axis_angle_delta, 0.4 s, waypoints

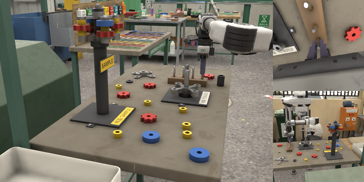R 626 -302 919, 0 0 -100, -30 -95 0, 11. Base. Camera 903 982 1265, 2 -94 -33, -100 -2 0

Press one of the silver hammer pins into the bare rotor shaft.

position: 0.1 0.1 2.2; rotation: 0.79 0.53 0.31 0.1; gripper: 0.6
